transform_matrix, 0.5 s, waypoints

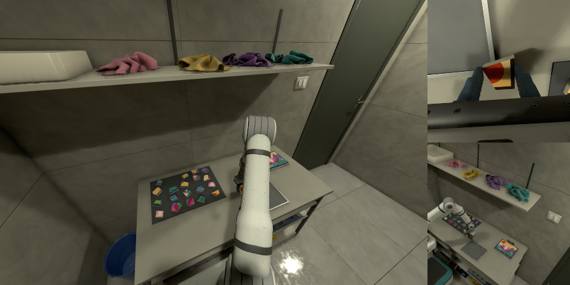R 486 -287 56, 0 1 -100, 3 100 1, 47. Base. Camera 5 116 824, 76 -32 -56, -39 -92 0
matrix: -1.000 0.028 0.002 0.486 0.028 1.000 0.007 -0.287 -0.002 0.007 -1.000 0.056; gripper: 0.047
base: 0.000 0.000 0.000

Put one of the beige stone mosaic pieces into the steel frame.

matrix: -1.000 0.008 0.000 0.462 0.008 1.000 0.001 -0.325 0.000 0.001 -1.000 0.046; gripper: 0.041
